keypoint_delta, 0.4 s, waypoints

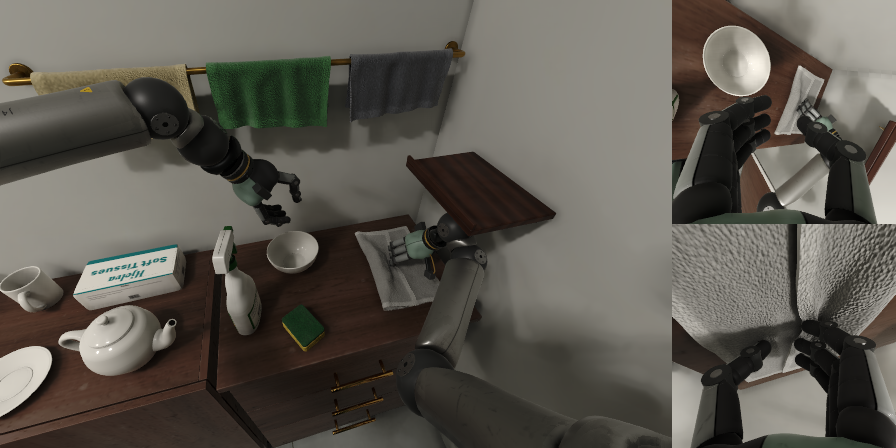R 200 632 555, -32 86 39, -94 -23 -25, 26, tips 0 -24 144, 23 29 147, 0 20 146, -23 20 146. L -109 386 491, 43 83 36, 72 -55 42, 30, tips 0 24 145, 23 -23 147, 0 -23 147, -23 -23 147. Base. Head -8 42. Camera 657, 0 67 74, 100 0 0

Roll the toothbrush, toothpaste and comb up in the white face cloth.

R500503500525506506475493493t500500500i500526500m500527502r500527502 L500501500504497503497502499t500501501i500500500m500500500r500499500 B500500500
